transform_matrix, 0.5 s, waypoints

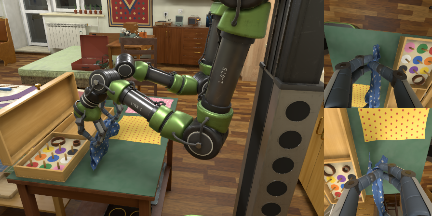R 500 -91 908, 0 0 -100, -100 1 0, 0, tips 0 2 139, 12 10 145, -12 11 145. L 511 91 907, 0 0 -100, 100 -1 0, 0, tips 0 -10 139, 12 -18 145, -12 -19 145. Base. Camera 178 778 1371, 11 -90 -42, -99 -13 1
right matrix: -0.010 -1.000 0.003 0.500 -1.000 0.010 0.002 -0.091 -0.002 -0.003 -1.000 0.908; gripper: 0.000; thumb: 0.000 0.002 0.139; index: 0.012 0.010 0.145; middle: -0.012 0.011 0.145
left matrix: 0.011 1.000 -0.004 0.511 1.000 -0.011 -0.001 0.091 -0.001 -0.004 -1.000 0.907; gripper: 0.000; thumb: 0.000 -0.010 0.139; index: 0.012 -0.018 0.145; middle: -0.012 -0.019 0.145
base: 0.000 0.000 0.000

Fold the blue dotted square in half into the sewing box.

right matrix: -0.010 -1.000 0.003 0.500 -1.000 0.010 0.005 -0.094 -0.005 -0.003 -1.000 0.907; thumb: 0.000 0.018 0.129; index: 0.012 -0.009 0.135; middle: -0.012 -0.007 0.135
left matrix: 0.011 1.000 -0.004 0.511 1.000 -0.011 0.002 0.088 0.002 -0.004 -1.000 0.907; thumb: 0.000 -0.027 0.127; index: 0.012 0.000 0.138; middle: -0.012 0.001 0.137
base: 0.000 -0.098 0.000
